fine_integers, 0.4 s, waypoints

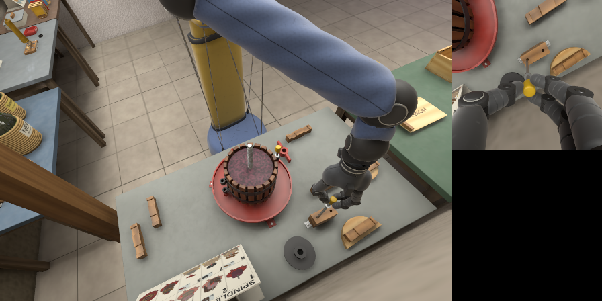R 987 -155 974, 8 -5 -100, 64 77 1, 6, tips 0 -15 176, 15 14 178, -15 12 177. Base. Camera 1077 -493 1631, -54 18 -82, 47 88 -11
98683,-15501,97356,10439,28674,-292,567,0,-1503,17591,1517,1444,17788,-1517,1184,17734,0,0,0

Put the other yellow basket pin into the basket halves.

98684,-15587,99730,10471,28721,-361,0,0,338,16744,1517,-205,17129,-1517,-55,17182,-11,5,-1
